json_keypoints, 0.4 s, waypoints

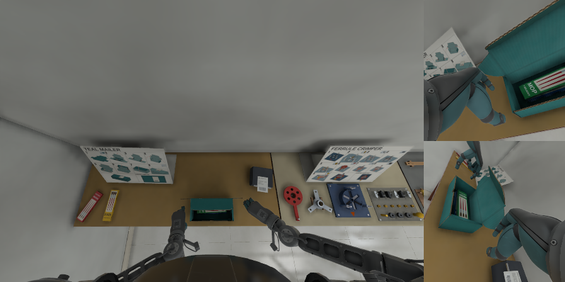R 173 -198 878, 32 7 -94, 51 83 24, 16, tips 15 25 124, 15 69 126, 6 43 74, -10 40 66. L 114 144 858, 0 -1 -100, -98 -21 0, 43, tips 15 -7 124, 16 -86 126, 7 -44 74, -10 -40 66. Base. Head 0 69. Camera 216 0 1696, 36 0 -93, 0 -100 0
{"right": {"points": [134.1, -206.8, 991.5, 163.5, -213.3, 873.9, 182.1, -183.1, 882.6], "thumb": [15.0, 24.7, 124.1], "index": [15.1, 69.3, 125.6], "middle": [6.5, 43.0, 73.8], "ring": [-10.3, 40.2, 66.2]}, "left": {"points": [114.5, 144.8, 978.1, 83.6, 137.5, 858.2, 145.1, 150.5, 858.0], "thumb": [15.1, -7.3, 124.5], "index": [15.5, -86.5, 125.6], "middle": [6.6, -43.8, 74.2], "ring": [-9.9, -40.1, 66.1]}, "base": [0.0, 0.0, 0.000], "head": [-0.001, 1.199]}

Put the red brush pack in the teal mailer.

{"right": {"points": [134.6, -206.5, 991.4, 164.1, -213.0, 873.8, 182.6, -183.0, 882.4], "thumb": [15.0, 24.8, 124.0], "index": [14.9, 68.9, 125.6], "middle": [6.4, 43.3, 73.7], "ring": [-10.3, 40.2, 65.9]}, "left": {"points": [123.1, 315.1, 970.8, 94.0, 300.4, 851.1, 150.3, 329.3, 850.6], "thumb": [15.2, -6.9, 124.5], "index": [15.5, -86.7, 125.6], "middle": [6.6, -43.9, 73.7]}, "base": [0.0, 0.1, 0.000]}
